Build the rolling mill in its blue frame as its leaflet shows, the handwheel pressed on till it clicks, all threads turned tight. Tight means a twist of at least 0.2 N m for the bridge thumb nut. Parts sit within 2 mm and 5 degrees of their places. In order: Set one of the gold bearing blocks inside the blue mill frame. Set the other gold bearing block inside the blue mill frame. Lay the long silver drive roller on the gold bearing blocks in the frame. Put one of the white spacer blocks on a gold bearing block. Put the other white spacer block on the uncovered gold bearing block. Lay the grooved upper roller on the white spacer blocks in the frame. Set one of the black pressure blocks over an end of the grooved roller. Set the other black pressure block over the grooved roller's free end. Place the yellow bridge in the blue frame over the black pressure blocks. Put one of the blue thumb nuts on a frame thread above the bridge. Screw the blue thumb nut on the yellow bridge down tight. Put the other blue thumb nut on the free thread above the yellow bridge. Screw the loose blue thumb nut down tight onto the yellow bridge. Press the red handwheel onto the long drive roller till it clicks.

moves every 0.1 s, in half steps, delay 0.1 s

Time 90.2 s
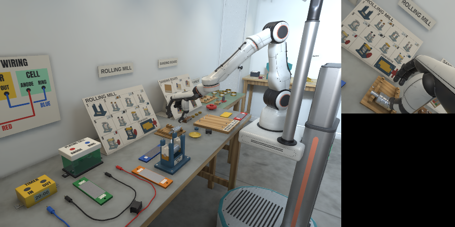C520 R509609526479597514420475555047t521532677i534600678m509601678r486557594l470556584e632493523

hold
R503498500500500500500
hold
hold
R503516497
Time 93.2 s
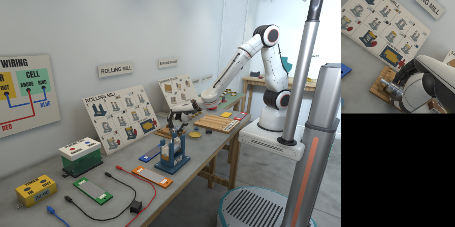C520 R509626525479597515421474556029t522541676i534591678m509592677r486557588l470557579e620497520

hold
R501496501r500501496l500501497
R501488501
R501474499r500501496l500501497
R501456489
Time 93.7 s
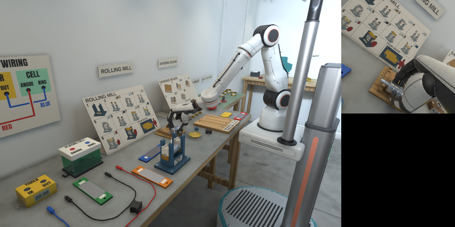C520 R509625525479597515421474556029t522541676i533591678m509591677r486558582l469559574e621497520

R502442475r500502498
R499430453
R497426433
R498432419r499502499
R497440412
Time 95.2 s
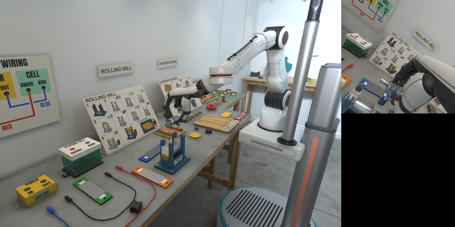C520 R505587465479597516422474556029t522541676i533591678m509591677r486561579l469559573e623500503

R497522436
R498540462
R500542484
R500532497
R501514501
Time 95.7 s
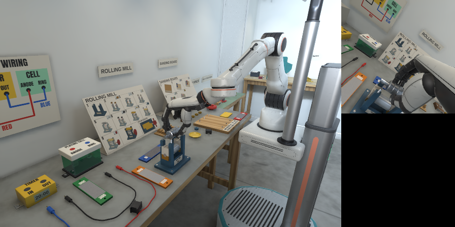C520 R504596449479597516421474556029t522541676i533591678m509591677r486561579l469559573e617506493

hold
hold
R501510501500502500500
R500524503
R500522503
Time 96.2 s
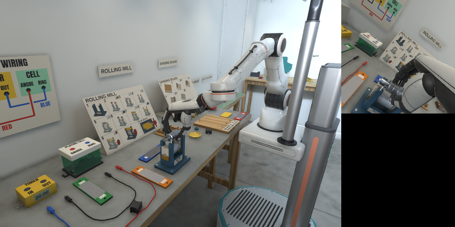C520 R504600449479597515422474557029t522541676i533591678m509591677r486561579l469559573e616507492

R503506503499500501500
R503502503
R501502501
R501504501
R503502500
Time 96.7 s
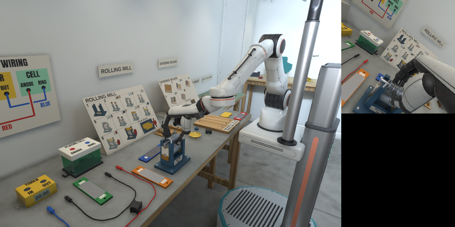C520 R504603449479597515422474557029t522541676i533591678m509591677r486561579l469559573e615508491

hold
R501496501
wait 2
R501504501
R501512501t504545481i497475491
R501510501
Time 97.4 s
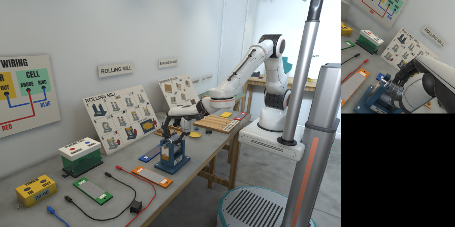C520 R504605449479597515422474557029t522541676i533591678m509591677r486561579l469559573e615509491

hold
hold
R503498503t503535488i497481494m499483493
Rt501512497i499493498m500494498
R501496501t500499500i500501500m500501500
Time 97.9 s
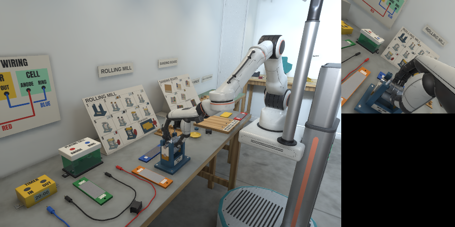C520 R504607449479597515422474557029t521541676i534591678m509591678r486561579l469559573e614509490

Rt500499500
Rt500499500i500502500m500502500
Rt500499500i500502500m500502500
Rt500496500i500506500m500506500r500499502l500499502
Rt500493500i500507500m500508500r500500505l500500504
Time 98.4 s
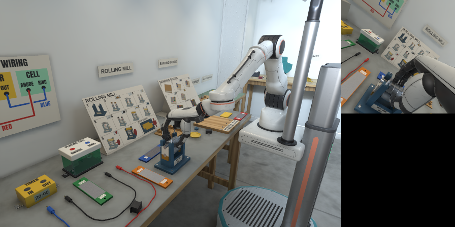C520 R504606449479597515422474557035t521537677i534593679m509594678r486561579l469559573e614509490

Rt500495500m500505500r500497508l501497507
Rt500498500r500499504l501499504
Rr500496506l502497505
Rt501501500r500498507l501498504
Rl501498504
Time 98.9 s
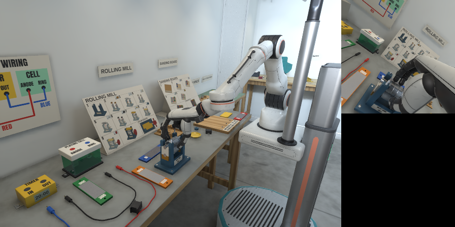C520 R504606449479597515422474557047t521532677i534600679m509601678r486558587l469557579e614509490

Rr500500503l500500503
Rr500500501
R501496501t500503500i500496500m500497500
R501480501t500505499i499495499m500498499
R501458501t501520495i499489497m499491497r500501497l501501498
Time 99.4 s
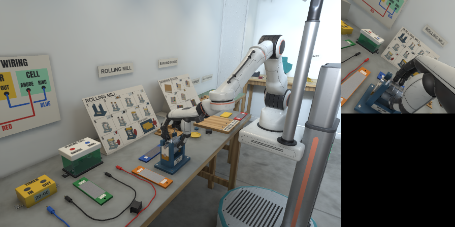C520 R504606449479597515422474557044t522534677i534598679m509599678r486557593l469555584e614509490

R504436504t500504499i500497499m500498499r500501500l501500500
R506424510500496500500t501510498i500495499m500495499r500501498l501500498
R517432528499484499500t499490503i500505502m500503502r500500502l500500502
R528452547499474496500l500500501
R537472560499468496500t499492502
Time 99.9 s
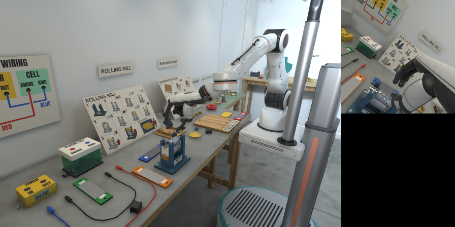C520 R507590453479597513417475550031t522542676i533594678m509595677r486557593l470556584e621503497

R542486562497464497500
R543498563497462497500
R540502563499462496500
R540506560499464496500
R538508557499464496500
